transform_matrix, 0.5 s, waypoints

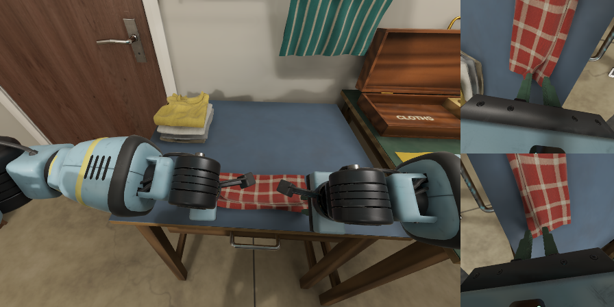R 468 -168 816, 45 0 -89, 89 0 45, 22. L 482 67 817, 46 1 -89, -89 -1 -46, 22. Base. Head 3 46. Camera 217 4 1242, 70 4 -72, 5 -100 0
right matrix: 0.001 0.891 0.454 0.468 1.000 0.000 -0.001 -0.168 -0.001 0.454 -0.891 0.816; gripper: 0.022
left matrix: 0.014 -0.888 0.460 0.482 -1.000 -0.010 0.010 0.067 -0.004 -0.460 -0.888 0.817; gripper: 0.022
base: 0.000 0.000 0.000
head: 0.051 0.797

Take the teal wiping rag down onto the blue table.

right matrix: 0.000 0.958 0.286 0.456 1.000 0.001 -0.003 -0.168 -0.003 0.286 -0.958 0.817; gripper: 0.025
left matrix: 0.012 -0.955 0.296 0.470 -1.000 -0.011 0.004 0.067 -0.001 -0.296 -0.955 0.819; gripper: 0.025
